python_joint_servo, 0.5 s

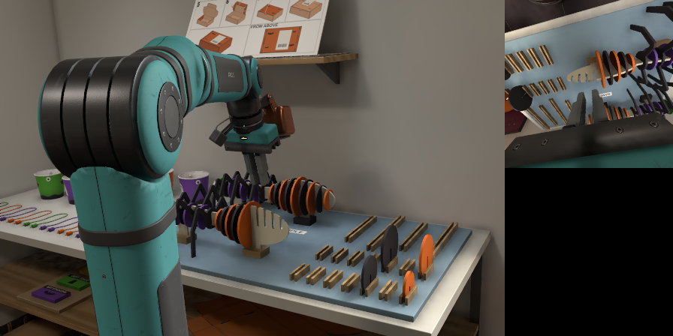R joints -23 -10 104 -6 71 22, 577 195 196, 26 1 -97, -3 100 0, 13. Camera -346 -433 475, 80 56 -22, 56 -83 -6
arm.servo_j([-0.398, -0.168, 1.821, -0.097, 1.244, 0.390])
arm.gripper.move(0.013)

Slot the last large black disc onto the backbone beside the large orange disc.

arm.servo_j([-0.114, -0.178, 1.862, -0.025, 1.197, 0.093])
